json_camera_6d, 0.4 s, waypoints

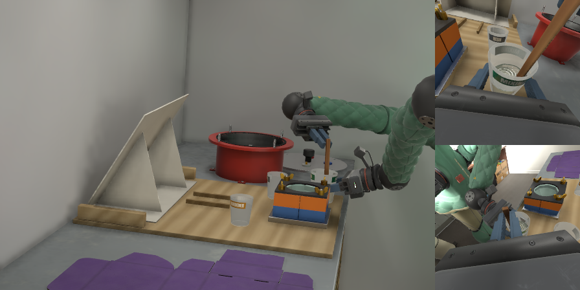R 310 -4 2085, 32 56 -77, -92 1 -38, 11. L 296 121 2064, -91 19 36, 33 -17 93, 68. Base. Camera 576, 7 -98 -21
{"right": {"position": [0.310, -0.004, 2.085], "rotation": [0.208, -0.831, -0.516, -0.924, 0.005, -0.381], "gripper": 0.011}, "left": {"position": [0.296, 0.121, 2.064], "rotation": [-0.241, -0.966, -0.090, 0.328, -0.169, 0.929], "gripper": 0.068}, "base": [0.000, 0.000, 0.000]}

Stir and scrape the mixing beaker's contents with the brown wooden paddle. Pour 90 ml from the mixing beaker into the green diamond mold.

{"right": {"position": [0.299, 0.007, 2.028], "rotation": [0.204, -0.826, -0.525, -0.923, 0.017, -0.385], "gripper": 0.000}, "left": {"position": [0.294, 0.121, 2.062], "rotation": [-0.249, -0.964, -0.093, 0.328, -0.174, 0.928], "gripper": 0.064}, "base": [0.000, 0.000, 0.000]}
